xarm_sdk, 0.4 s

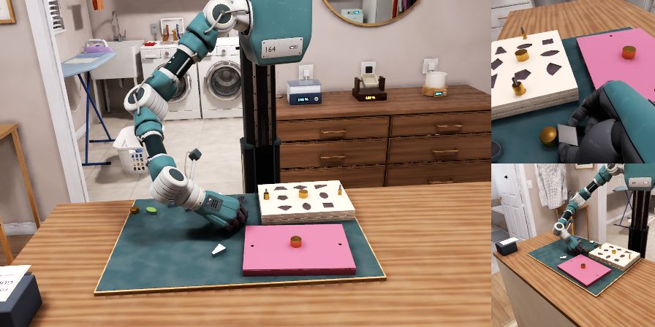R 414 -229 909, -48 46 -75, 69 72 0, 12, tips 14 28 124, 16 64 126, 7 44 68, -10 41 60, -22 40 55. Base. Camera 1405 -462 1495, -89 24 -39, 27 96 -4
arm.set_servo_cartesian([414.3, -228.5, 909.2, -179.9, -41.3, 136.1])
arm.set_gripper_position(102)
arm.move_thumb(14.4, 27.5, 124.4)
arm.move_index(15.6, 63.8, 125.8)
arm.move_middle(6.6, 44.2, 68.1)
arm.move_ring(-10.0, 40.9, 60.2)
arm.move_little(-21.6, 40.5, 54.8)
base.move(0.0, 0.0, 0.0)

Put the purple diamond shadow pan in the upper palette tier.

arm.set_servo_cartesian([414.5, -228.7, 924.6, -180.1, -41.3, 136.2])
arm.set_gripper_position(0)
arm.move_thumb(14.6, 32.5, 123.5)
arm.move_index(16.1, 59.1, 124.6)
arm.move_middle(6.6, 44.2, 67.9)
arm.move_ring(-10.0, 41.0, 59.9)
arm.move_little(-21.4, 40.5, 54.9)
base.move(-0.2, -0.1, 0.0)
